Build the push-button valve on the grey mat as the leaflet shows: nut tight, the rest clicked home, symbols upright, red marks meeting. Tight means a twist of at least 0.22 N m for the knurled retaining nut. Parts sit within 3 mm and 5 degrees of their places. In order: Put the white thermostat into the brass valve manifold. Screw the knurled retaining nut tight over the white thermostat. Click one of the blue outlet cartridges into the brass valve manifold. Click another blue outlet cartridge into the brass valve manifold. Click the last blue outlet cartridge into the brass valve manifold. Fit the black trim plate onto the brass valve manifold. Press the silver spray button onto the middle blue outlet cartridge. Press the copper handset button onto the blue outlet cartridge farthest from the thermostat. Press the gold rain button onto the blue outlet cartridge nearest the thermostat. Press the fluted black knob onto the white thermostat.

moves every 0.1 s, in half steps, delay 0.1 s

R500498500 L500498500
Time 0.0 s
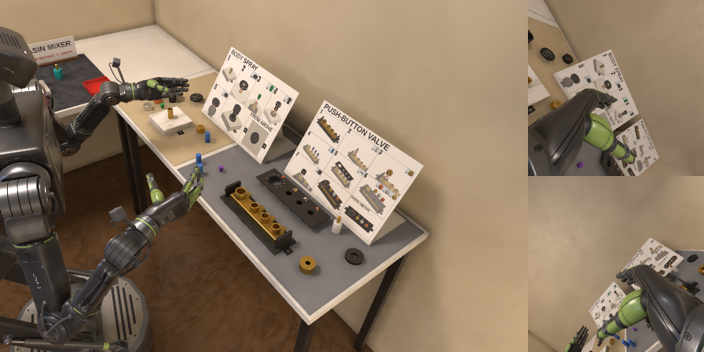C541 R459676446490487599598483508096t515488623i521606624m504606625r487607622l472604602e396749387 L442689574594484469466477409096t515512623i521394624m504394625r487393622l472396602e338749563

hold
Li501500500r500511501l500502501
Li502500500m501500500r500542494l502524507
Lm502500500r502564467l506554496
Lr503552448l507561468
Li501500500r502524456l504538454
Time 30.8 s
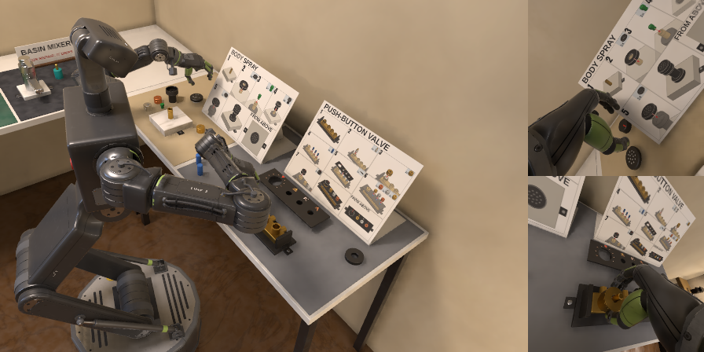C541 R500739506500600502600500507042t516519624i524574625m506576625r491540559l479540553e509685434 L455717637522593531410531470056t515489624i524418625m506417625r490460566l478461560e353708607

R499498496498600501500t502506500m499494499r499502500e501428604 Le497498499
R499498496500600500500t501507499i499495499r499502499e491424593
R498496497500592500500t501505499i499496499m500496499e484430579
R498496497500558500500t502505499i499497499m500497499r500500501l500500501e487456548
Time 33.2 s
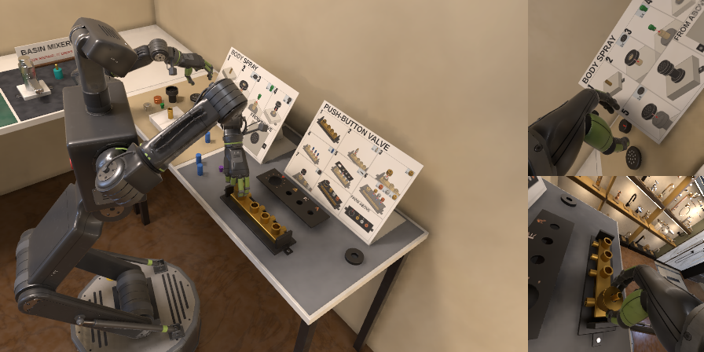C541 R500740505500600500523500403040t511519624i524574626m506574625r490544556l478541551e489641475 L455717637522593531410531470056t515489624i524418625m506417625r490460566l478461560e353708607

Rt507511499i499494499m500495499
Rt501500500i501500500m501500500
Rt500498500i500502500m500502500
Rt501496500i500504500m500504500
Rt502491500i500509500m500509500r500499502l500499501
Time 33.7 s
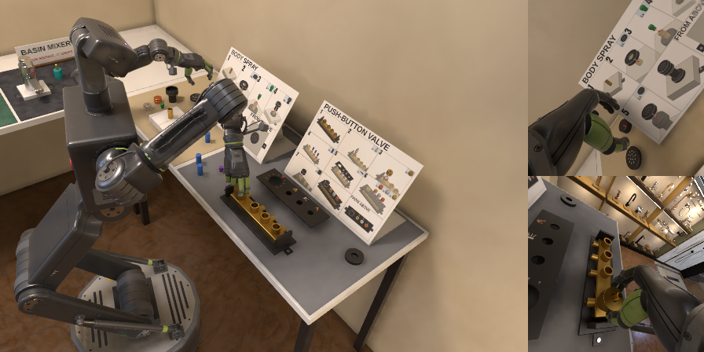C541 R500739505500600501523500403043t511518624i524576626m506576626r490544556l478541551e489641475 L455717637522593531410531470056t515489624i524418625m506417625r490460566l478461560e353708607

R499498498t503491500i500508500m500509500r500498506l501498505
Rt503495500i500505500m500505500r500499504l501499504
Rt502499500i499501500m500500499r500497504l501498504
Rm500499500r500498504l500499504
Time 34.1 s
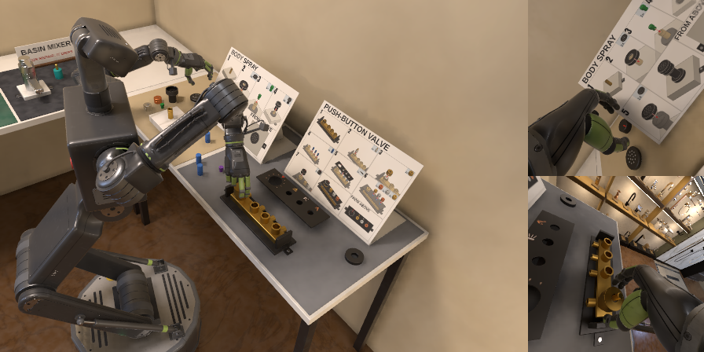C541 R500739506500600501522501402060t514509624i524584626m506585626r490542560l478540555e489641475 L455717637522593531410531470056t515489624i524418625m506417625r490460566l478461560e353708607

Ri500499500
Rl500501503
Rr500500502l501500502
Rl501500501
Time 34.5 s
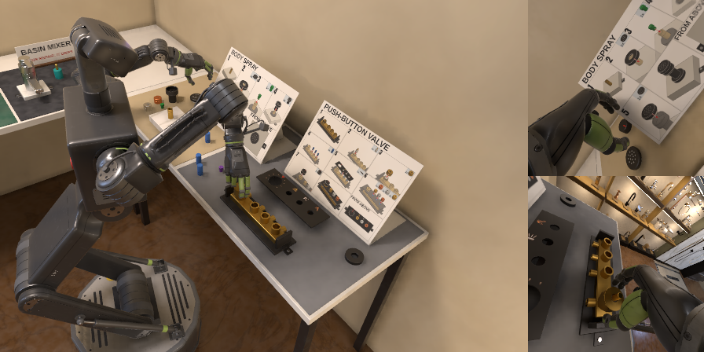C541 R500739506500600501522501402059t515510624i524583626m506584626r490540564l478539559e489641475 L455717637522593531410531470056t515489624i524418625m506417625r490460566l478461560e353708607

R498484497500498500500t500497500i500503500m500502500
R498456497500496500500e507490475
R495436506502480499500e513490462
R487430524501452497500e509488467
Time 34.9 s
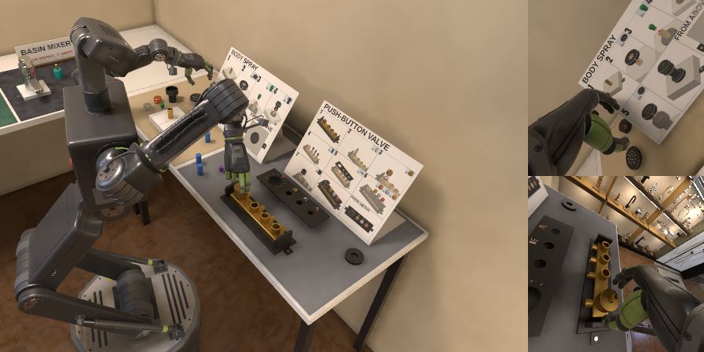C541 R500733506500600501525501403063t515508624i524586626m506585626r490540565l479539559e489639473 L455717637522593531410531470056t515489624i524418625m506417625r490460566l478461560e353708607

R477436545503434493500e490480490
R471454564508430490500e486486507
R465474573510430486500e500510514
R463488574514432481500e515532514
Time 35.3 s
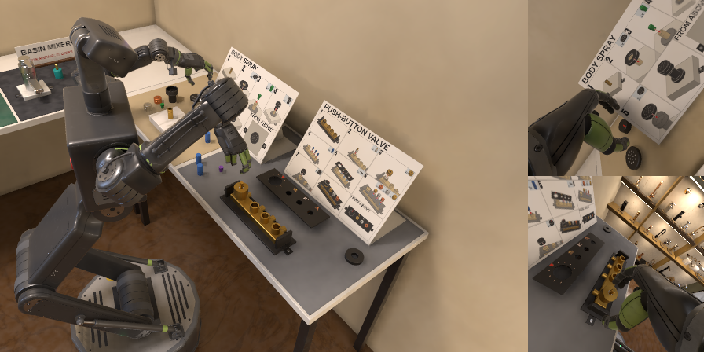C541 R495722517505600506568501427064t515507624i524586626m506586626r490540565l479539559e489636469 L455717637522593531410531470056t515489624i524418625m506417625r490460566l478461560e353708607

R466496570517434476500e520544515
R466502567521436474500e522552519
R466506567520438472500e521560524
R467510569520438469500e520566525
